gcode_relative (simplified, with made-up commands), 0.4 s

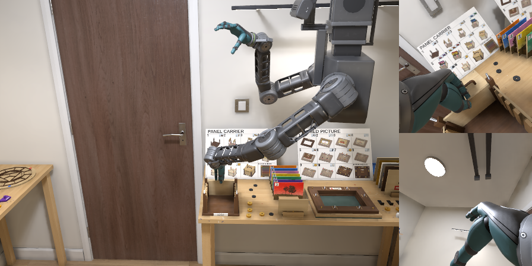R 503 91 834, 53 77 -34, 48 6 88, 96, tips 15 -12 123, 21 106 124, 4 106 125, -13 107 122. L 544 23 109, -4 -5 -100, -4 100 -5, 1, tips 15 -38 125, 21 -56 126, 4 -54 125, -13 -53 122. Base. Camera 241 1653 992, 23 -91 -35, -97 -24 -3

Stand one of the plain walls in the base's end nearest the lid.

T2 G91 G1 X0.4 Y-0.3 Z-9.1 A0.0 B0.0 C0.0 S0.0
